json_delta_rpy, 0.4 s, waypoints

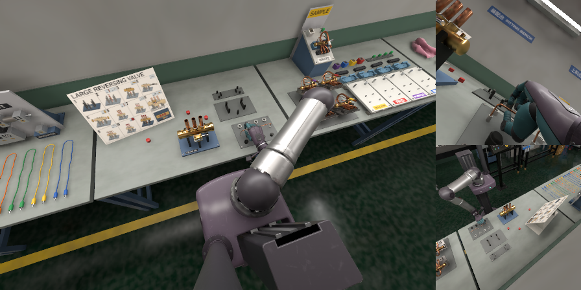R 438 -170 38, 78 11 -61, 61 3 79, 5, tips 17 32 107, 18 62 108, 6 43 74, -10 40 66, -21 39 60. Base. Camera 2 133 822, 44 -14 -89, -30 -95 0

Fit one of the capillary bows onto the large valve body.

{"arm": {"position": {"x": -0.2, "y": 0.1, "z": -0.1}, "grip": 0.00, "thumb": {"thumb_x": 0.0, "thumb_y": 4.0, "thumb_z": 0.0}, "index": {"index_x": 0.0, "index_y": -5.0, "index_z": 0.0}, "middle": {"middle_x": -0.1, "middle_y": 0.1, "middle_z": -0.1}, "ring": {"ring_x": 0.0, "ring_y": -0.1, "ring_z": 0.0}, "little": {"little_x": 0.6, "little_y": 0.0, "little_z": -0.8}}, "base": {"forward": -0.1, "left": 0.2, "turn_left": 0.0}}
